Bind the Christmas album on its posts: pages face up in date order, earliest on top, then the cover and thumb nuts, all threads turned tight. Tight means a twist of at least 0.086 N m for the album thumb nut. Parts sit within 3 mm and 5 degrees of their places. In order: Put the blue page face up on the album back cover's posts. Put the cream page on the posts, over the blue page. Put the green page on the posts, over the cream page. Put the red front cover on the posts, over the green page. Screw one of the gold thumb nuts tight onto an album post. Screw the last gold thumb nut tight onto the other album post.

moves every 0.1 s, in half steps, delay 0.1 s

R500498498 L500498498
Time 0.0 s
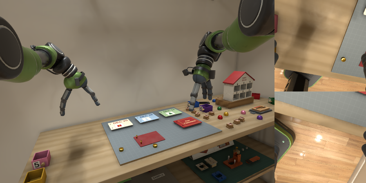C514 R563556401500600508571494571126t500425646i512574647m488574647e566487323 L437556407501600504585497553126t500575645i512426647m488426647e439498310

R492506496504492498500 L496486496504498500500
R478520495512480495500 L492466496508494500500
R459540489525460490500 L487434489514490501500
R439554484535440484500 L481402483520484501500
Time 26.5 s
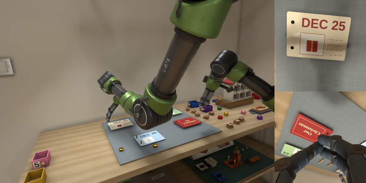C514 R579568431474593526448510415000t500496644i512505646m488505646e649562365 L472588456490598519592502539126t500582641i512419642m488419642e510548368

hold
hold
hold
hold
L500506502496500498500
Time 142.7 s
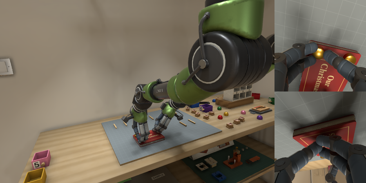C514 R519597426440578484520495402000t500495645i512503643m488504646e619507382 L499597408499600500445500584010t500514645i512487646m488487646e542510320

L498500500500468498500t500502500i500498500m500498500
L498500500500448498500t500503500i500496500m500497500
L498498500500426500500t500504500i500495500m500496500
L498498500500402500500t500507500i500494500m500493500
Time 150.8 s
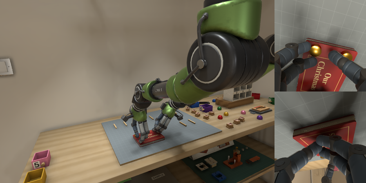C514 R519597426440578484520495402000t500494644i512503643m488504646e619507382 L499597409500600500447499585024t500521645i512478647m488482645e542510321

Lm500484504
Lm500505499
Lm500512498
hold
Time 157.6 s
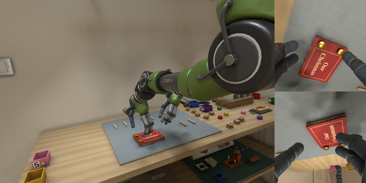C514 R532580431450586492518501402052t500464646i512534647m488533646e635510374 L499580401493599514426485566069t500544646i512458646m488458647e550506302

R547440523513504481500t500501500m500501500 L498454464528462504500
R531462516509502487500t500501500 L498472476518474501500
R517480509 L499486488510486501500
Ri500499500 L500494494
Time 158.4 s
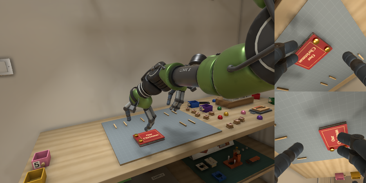C514 R540570435460591499516506402052t500465646i512534647m488534646e638510372 L499572395486595528414475544070t500544646i512458646m488458647e552503294

hold
hold
hold
hold
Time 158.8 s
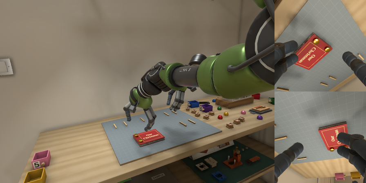C514 R540570435460591499516506402052t500465646i512534647m488534646e638510372 L498572395486595528414475544070t500544646i512458646m488458647e552503294

hold
hold
hold
hold
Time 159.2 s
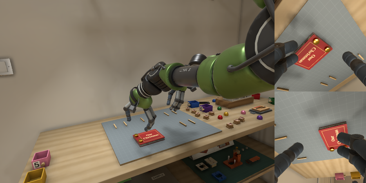C514 R540570435460591499516506402052t500465646i512534647m488534646e638510372 L499572395486595528414475544070t500544646i512458646m488458647e552503294

done
